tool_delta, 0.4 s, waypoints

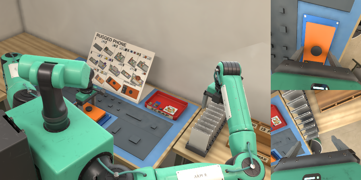R 375 758 881, 0 100 0, 72 0 -70, 110. L -204 956 1103, 0 100 0, -55 0 -83, 82. Base. Camera 996, 3 60 80, 100 -5 0

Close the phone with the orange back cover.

R500500500 L502499504501500501490 B500500500
